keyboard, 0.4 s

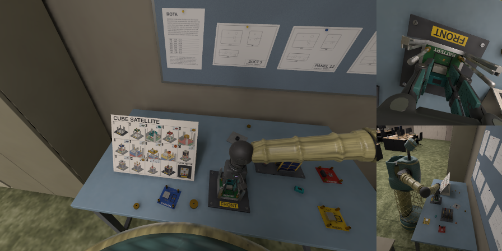R 189 688 347, 0 100 0, -99 0 14, 35. Base. Camera 745, 0 68 73, 100 0 0

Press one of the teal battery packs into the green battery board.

> f9 s1 x34
